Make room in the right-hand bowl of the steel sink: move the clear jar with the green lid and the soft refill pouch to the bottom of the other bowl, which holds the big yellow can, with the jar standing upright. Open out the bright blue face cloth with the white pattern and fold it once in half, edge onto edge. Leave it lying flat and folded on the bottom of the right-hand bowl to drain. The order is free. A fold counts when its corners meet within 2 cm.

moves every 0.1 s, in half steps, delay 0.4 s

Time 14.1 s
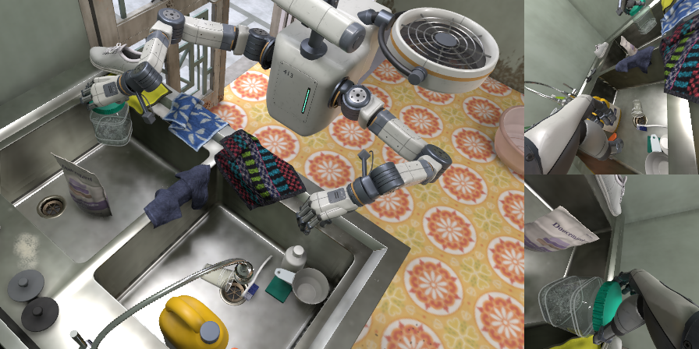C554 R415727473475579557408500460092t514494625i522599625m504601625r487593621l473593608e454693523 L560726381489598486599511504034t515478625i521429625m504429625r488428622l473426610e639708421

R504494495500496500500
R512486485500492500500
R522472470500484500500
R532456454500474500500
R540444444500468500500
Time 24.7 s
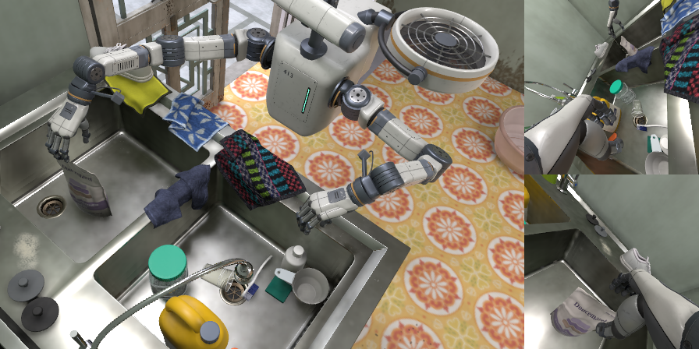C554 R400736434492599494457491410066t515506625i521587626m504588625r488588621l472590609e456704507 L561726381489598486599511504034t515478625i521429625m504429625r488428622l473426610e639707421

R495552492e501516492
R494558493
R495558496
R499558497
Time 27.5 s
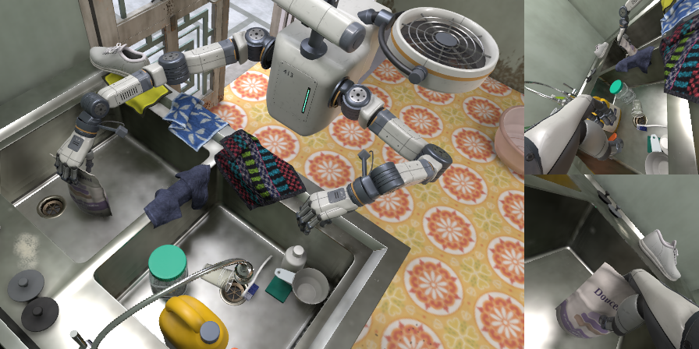C554 R398765432491599495457491410033t515521625i521569626m504568625r488569621l472572609e459716503 L561726381489598486599511504034t515478625i521429625m504429625r488428622l473426610e639707421

Rt500508499i500492499m500495500r500495500l501494500
Rt500509499i500492499m500494500r500495500l500494500
Rt500503499i500493499m500494499r500495500l500494500
Ri500492499m500494499r500494500l500494500
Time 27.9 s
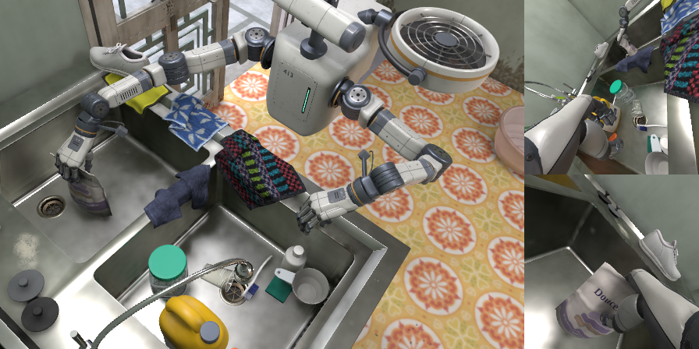C554 R398765432491599495457491410024t515524625i521563626m504563626r488563622l472565609e459716503 L561726381489598486599511504034t515478625i521429625m504429625r488428622l473426610e639707421

Ri500492499m500494499r500494500l500494500
Ri500492499m500495500r500494500l500494500
Ri500492499m500495500r500494499l500494500
Ri499492498m500494499r500493499l500495500
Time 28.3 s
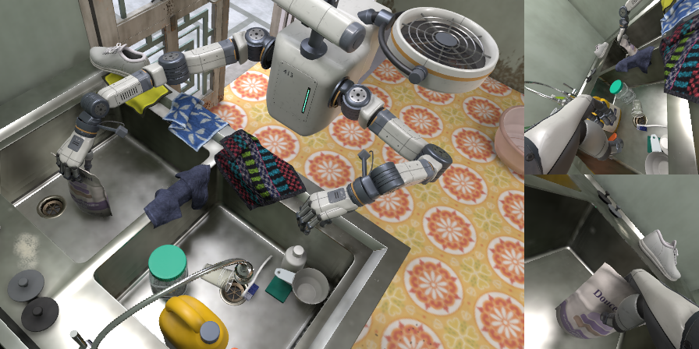C554 R398765432491599495457491410019t515523625i521557626m504557626r488557622l472558610e459716503 L561726381489598486599511504034t515478625i521429625m504429625r488428622l473426610e639707421

Rm500494499r500494499
Rt502520496i499492497m500496498
Rt503533491i498486494m500494496
Rt504541485i498481491m501492495
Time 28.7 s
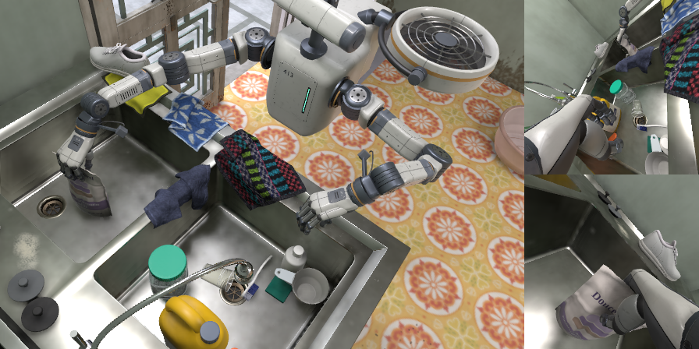C554 R398765432491599495457491410015t514521625i522551626m504551626r487552622l472550610e459716503 L561726381489598486599511504034t515478625i521429625m504429625r488428622l473426610e639707421

Ri499481491r501494497
Rt505532486m501492496
R500496500500500500500t504532487i499482491
Rt504532486m500491496
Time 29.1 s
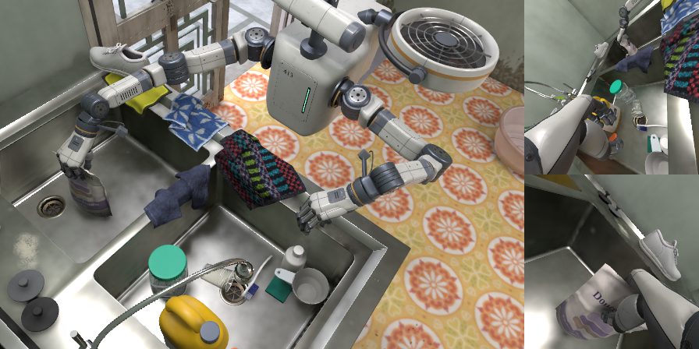C554 R398765432491599495457492410002t514531624i518548625m504548624r487549622l472549610e459716503 L560726381489598486599511504034t515478625i521429625m504429625r488428622l473426610e639707421

Rt504532486
Rt505532486m501490495
Rt505533486
hold
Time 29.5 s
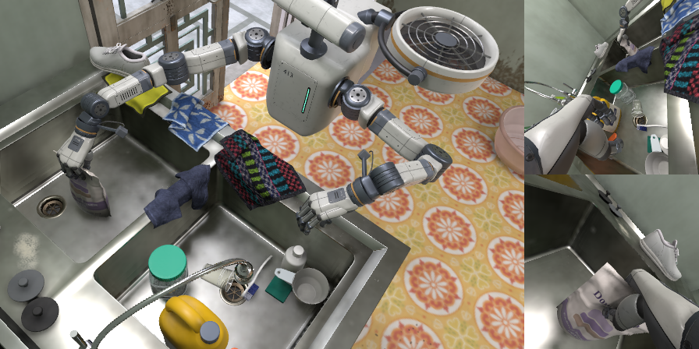C554 R398765432491599495457492410000t514533624i521548625m504548625r487547621l472549610e459716503 L560726381489598486599511504034t515478625i521429625m504429625r488428622l473426610e639707421

R499494497
hold
Rm498493496
R500496500
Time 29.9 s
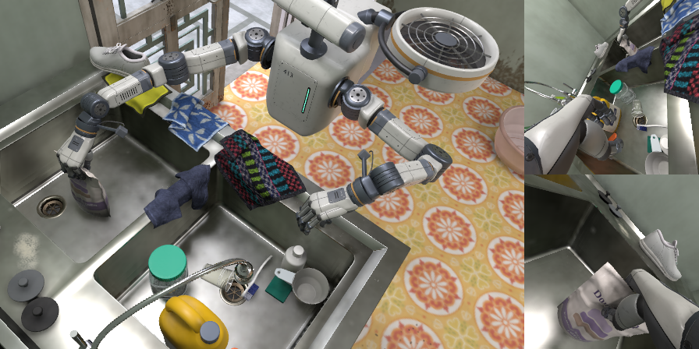C554 R398765432491599495457492410000t517532624i521547625m507545624r487546621l472549610e459716503 L560726381489598486599511504034t515478625i521429625m504429625r488428622l473426610e639707421

hold
hold
hold
hold
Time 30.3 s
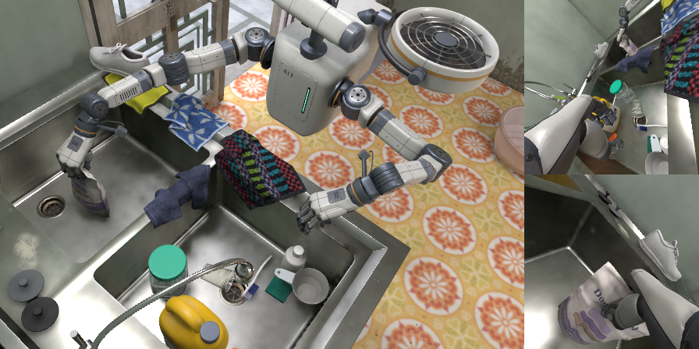C554 R398765431492600495457492410000t517532625i521547625m507546625r487546620l472549610e459716502 L560726381489598486599511504034t515478625i521429625m504429625r488428622l473426610e639707421

R500496500
R500490500
R502480501
R502464501
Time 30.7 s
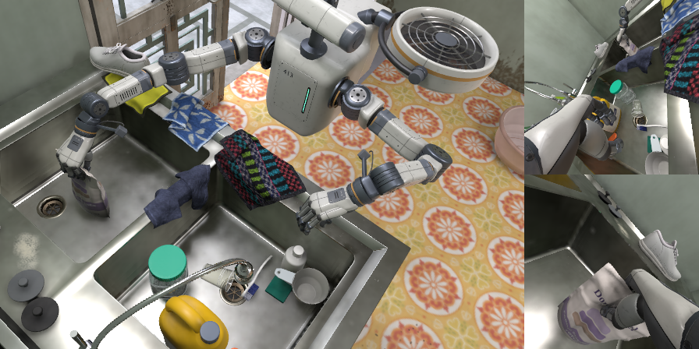C554 R398765432491599495457492410000t519532625i521548625m507545625r487545620l472549610e459716502 L560726381489598486599511504034t515478625i521429625m504429625r488428622l473426610e639707421

R502446501
R508422501
R515410506
R520404510e487458534
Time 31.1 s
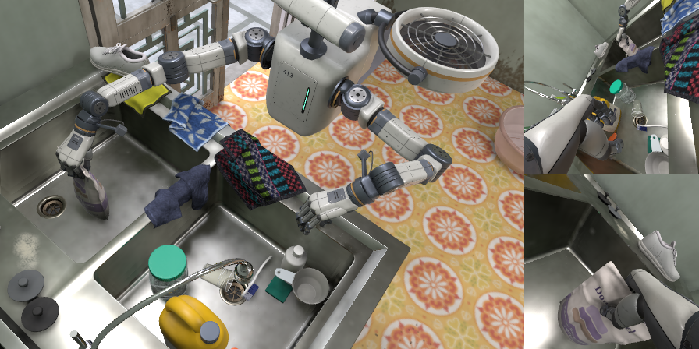C554 R398762432491600495457492410000t521534625i521550625m507545625r488544620l472549610e458714503 L560726381490599486599511504034t515478625i521429625m504429625r488428622l473426610e639707421

R521406512e493458530
R523406513t496533485e494458521
R522416510
R517434506
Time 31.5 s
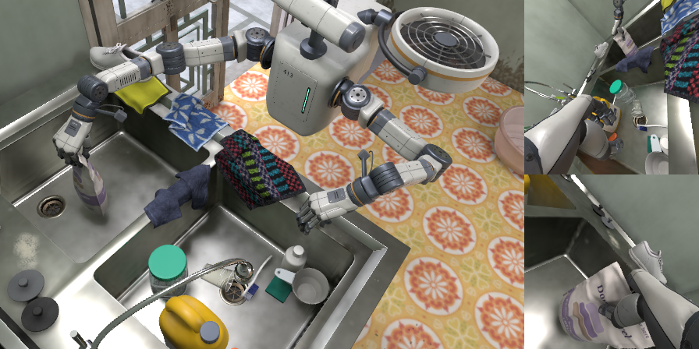C554 R401745433491599495457491410000t524533625i521549625m507545624r488544619l472549610e456708509 L560726381490598486599511504034t515478625i521429625m504429625r488428622l473426610e639707421

R511458506
R505476504
hold
hold
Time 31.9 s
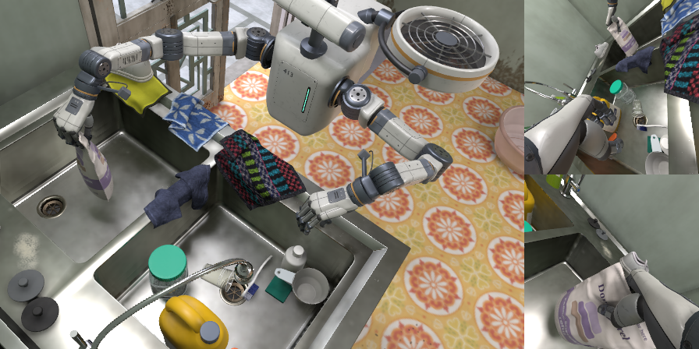C554 R405728435491599495457492410000t526533625i521548625m507544624r488544619l472549610e455701512 L560726381489598486599511504034t515478625i521429625m504429625r488428622l473426610e639707422

hold
hold
R503496499
hold
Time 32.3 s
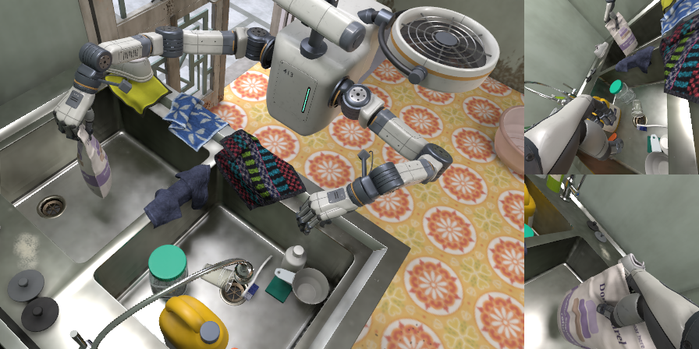C554 R405726436491599495457492410000t528533624i520547625m506542623r488544619l472549610e455700512 L560726381490599486599511504034t515478625i521429625m504429625r488428622l473426610e639707422

hold
R504494501
Rt496536484
hold
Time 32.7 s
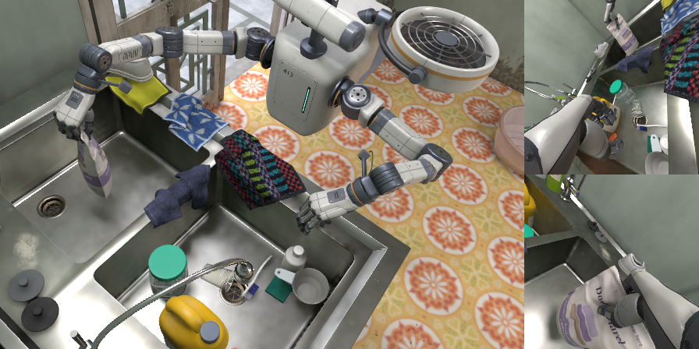C554 R405726435491599495457492410000t524531625i521547625m506542623r488544619l472549610e455700512 L560726381490598486599511504034t515478625i521429625m504429625r488428622l473426610e639707422

hold
hold
hold
hold
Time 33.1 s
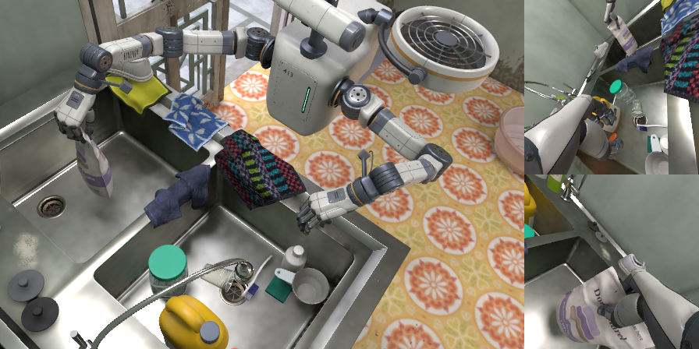C554 R406726435491599495457492410000t525531625i521547625m506542623r488544619l472549610e455700513 L560726381489598486599511504034t515478625i521429625m504429625r488428622l473426610e639707422

hold
hold
hold
hold
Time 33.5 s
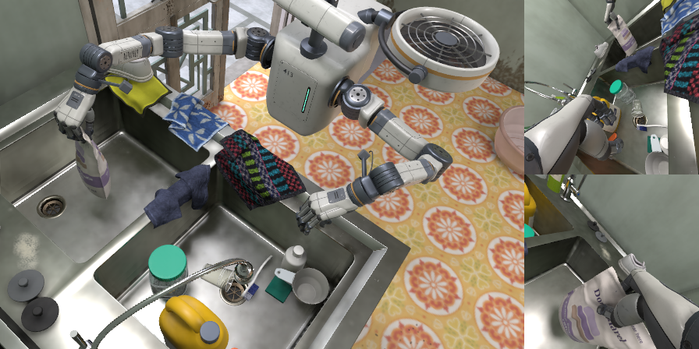C554 R406727435491599495457492410000t526532625i521548625m506542623r488544619l472549610e455700513 L560726381490598486599511504034t515478625i521429625m504429625r488428622l473426610e639707422

hold
hold
hold
hold
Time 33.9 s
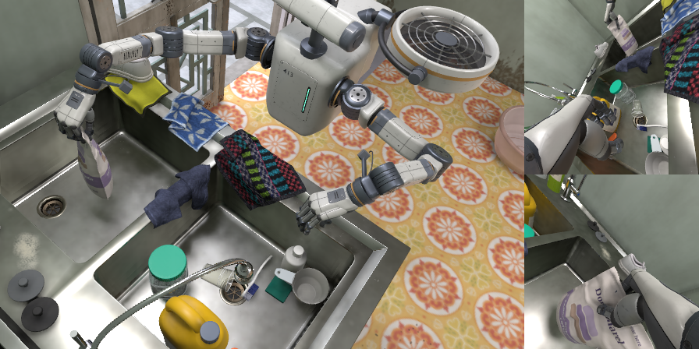C554 R406727435491599495457492410000t526532625i521548625m506542623r488544619l472549610e455700513 L560726381489598486599511504034t515478625i521429625m504429625r488428622l473426610e639707422

hold
hold
hold
hold
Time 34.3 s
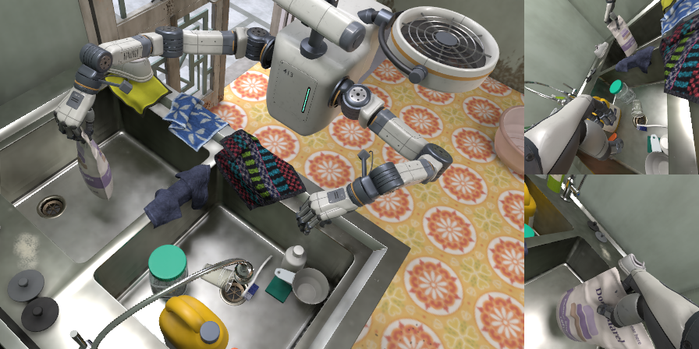C554 R406727435491599495457492410000t526532625i521548625m506542623r488544619l472549610e455700513 L560726381490598486599511504034t515478625i521429625m504429625r488428622l473426610e639707422

hold
hold
hold
hold
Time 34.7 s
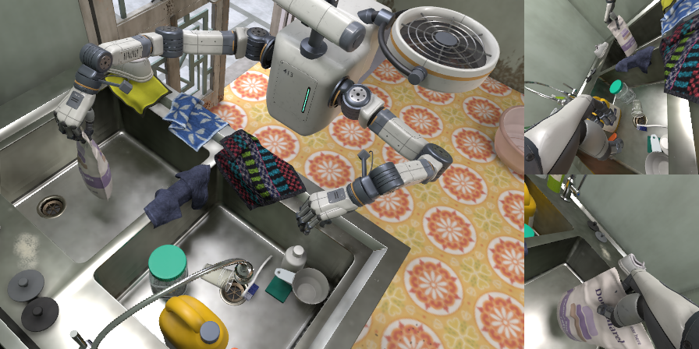C554 R406727435491599495457492410000t526532625i521548625m506542623r488544619l472549610e455700513 L560726381490598486599511504034t515478625i521429625m504429625r488428622l473426610e639707422

hold
hold
hold
hold
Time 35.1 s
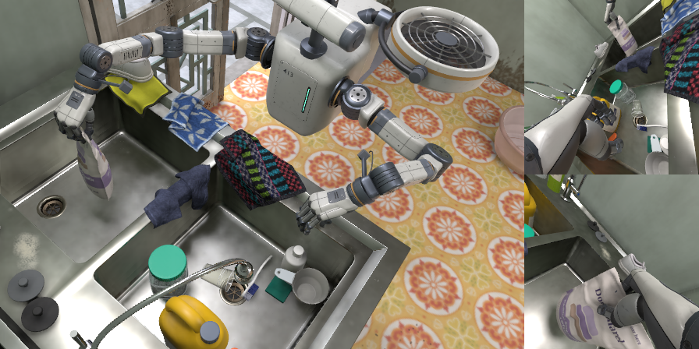C554 R406727435491599495457492410000t525532625i521548625m506542623r488544619l472549610e455700513 L560726381490598486599511504034t515478625i521429625m504429625r488428622l473426610e639707422

hold
hold
hold
hold
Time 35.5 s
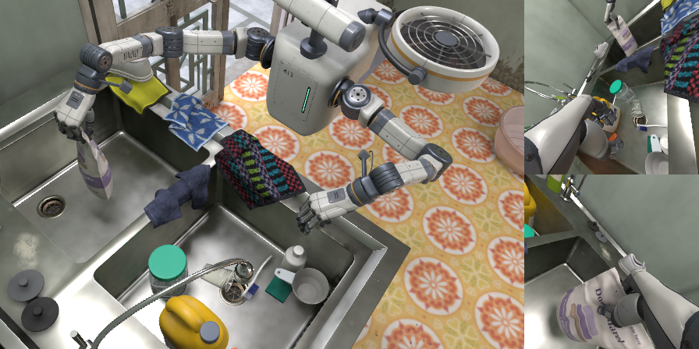C554 R406727435491599495457492410000t525532625i521548625m506542623r488544619l472549610e455700513 L560726381490598486599511504034t515478625i521429625m504429625r488428622l473426610e639707422

hold
hold
hold
hold
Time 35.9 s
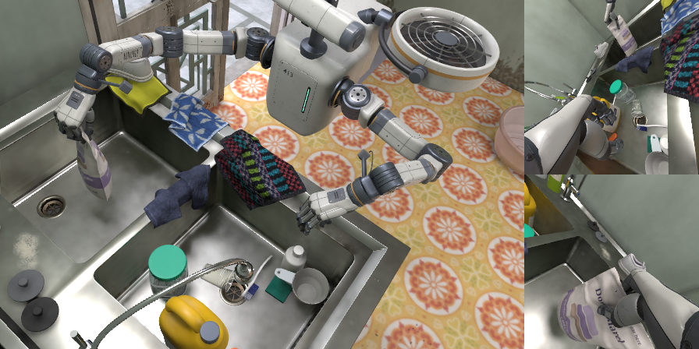C554 R406727435491599495457492410000t525532625i521548625m506542623r488544619l472549610e455700513 L560726381490598486599511504034t515478625i521429625m504429625r488428622l473426610e639707422

hold
hold
hold
hold
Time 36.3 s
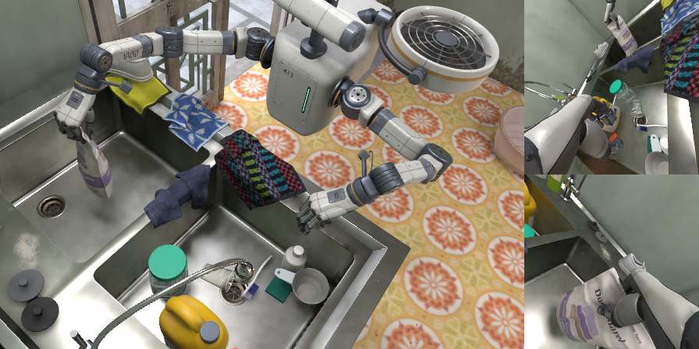C554 R406727435491599495457492410000t525532625i521548625m506542623r488544619l472549610e455700513 L560726381490598486599511504034t515478625i521429625m504429625r488428622l473426610e639707422

hold
hold
hold
hold
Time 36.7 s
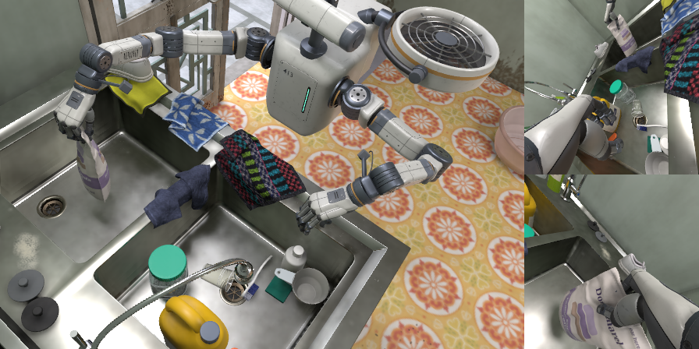C554 R406727435491599495457492410000t527532625i521548625m506541622r488544619l472549610e455700513 L560726381490598486599511504034t515478625i521429625m504429625r488428622l473426610e639707422

hold
hold
hold
R509480505497498501500
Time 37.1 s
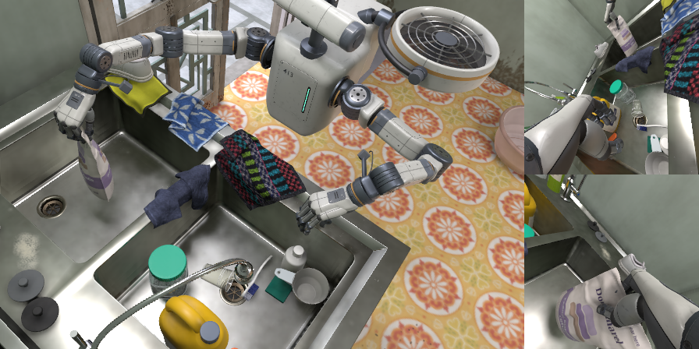C554 R406727435491599495457492410000t527532625i521548625m506541622r488544619l472549610e455700513 L560726381490598486599511504034t515478625i521429625m504429625r488428622l473426610e639707422

R518464509496498500500
R530440516494498500500
R541424522493496502500
R548414526491496501500
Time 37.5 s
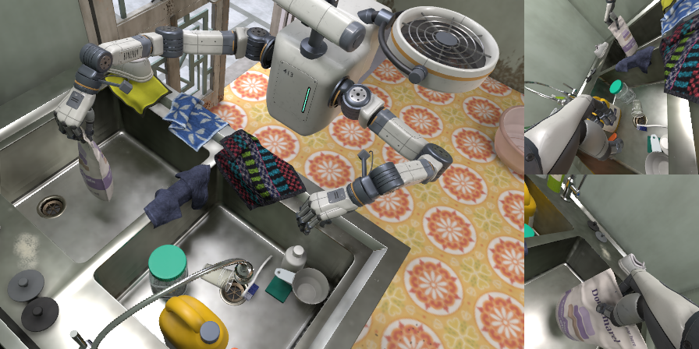C554 R406726436491599495458491410000t530533625i520546624m506540621r488544619l472549610e455700514 L560726381490599486599511504034t515478625i521429625m504429625r488428622l473426610e639707422

R552408528491496501500
R555410525491496501500e505472534
R560418516491496501500
R571436503t489529486
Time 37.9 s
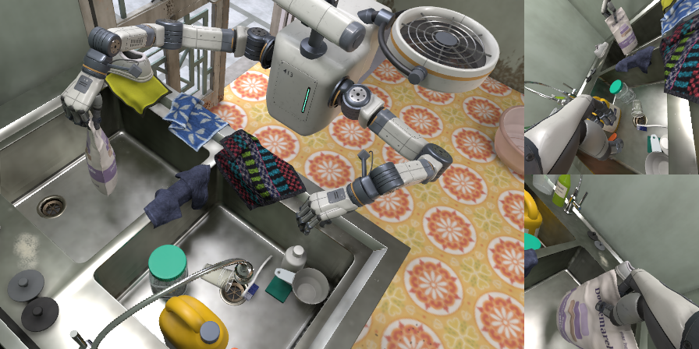C554 R414712440489599489460485409000t532536624i520545624m505539621r488544619l472549610e454697521 L560726381490598486599511504034t515478625i521429625m504429625r488428622l473426610e639707422

R581450488498498499500
R590462476
R595468469
R597476463501498498500
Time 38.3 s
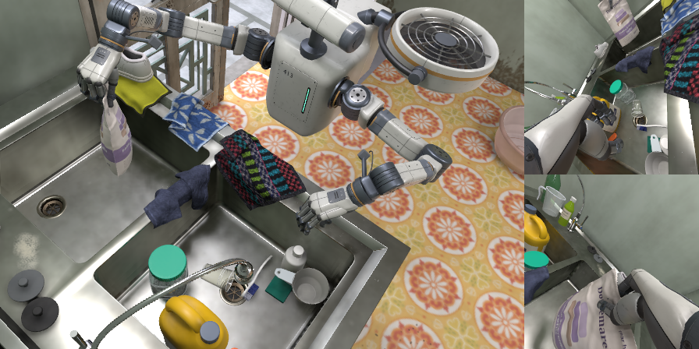C554 R427696443488598483462480410000t530539623i520550625m505539621r488543619l472549610e454692526 L560726381489598486599511504034t515478625i521429625m504429625r488428622l473426610e639707421

R596482459501496498500e513474466
R591490455501494498500
R593492451501494498500
R591496451501494498500
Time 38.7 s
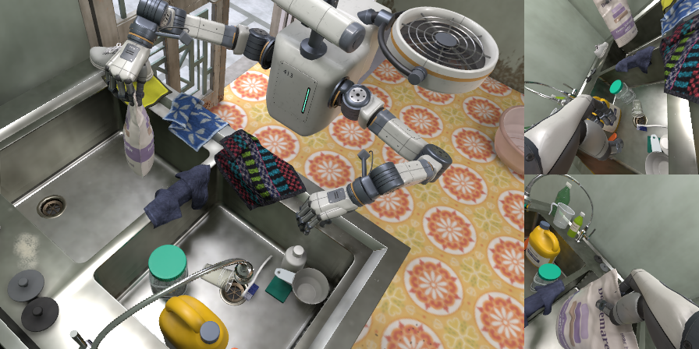C554 R448690436489598483463480409000t534538623i520545624m505538620r488543619l472549610e456688521 L560726381489598486599511504034t515478625i521429625m504429625r488428622l473426610e639707421

R590494452501494498500
R591494451499494497500
R593494449499494497500e535474445
R591494451501494498500
